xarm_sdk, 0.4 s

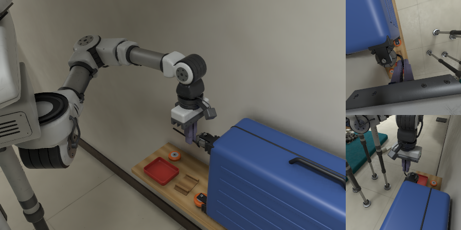R 611 -13 330, 1 -2 -100, -93 -36 -1, 5. Base. Camera 285 -598 878, 34 75 -57, 90 -43 -2
arm.set_servo_cartesian([611.4, -12.7, 330.1, -179.6, -1.2, -68.6])
arm.set_gripper_position(41)
base.move(0.0, 0.0, 0.0)

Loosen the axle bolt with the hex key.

arm.set_servo_cartesian([622.6, -6.0, 365.5, -179.3, -3.2, -71.9])
arm.set_gripper_position(42)
base.move(0.2, -0.1, 0.0)
